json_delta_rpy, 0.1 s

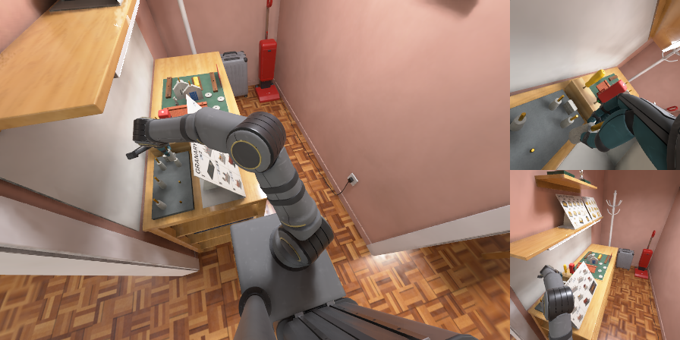R 483 360 205, 0 -1 -100, 98 21 0, 15, tips 14 24 104, 17 52 105, 3 51 106. Base. Head -15 58. Camera 6 142 714, 51 -14 -85, -26 -97 0

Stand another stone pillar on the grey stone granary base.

{"arm": {"position": {"x": -6.3, "y": 4.3, "z": -19.1}, "rotation": {"roll": -0.2, "pitch": 0.1, "yaw": -2.0}, "grip": 0.00, "thumb": {"thumb_x": -0.5, "thumb_y": -2.0, "thumb_z": 0.5}, "index": {"index_x": 0.4, "index_y": 1.6, "index_z": 0.8}}}
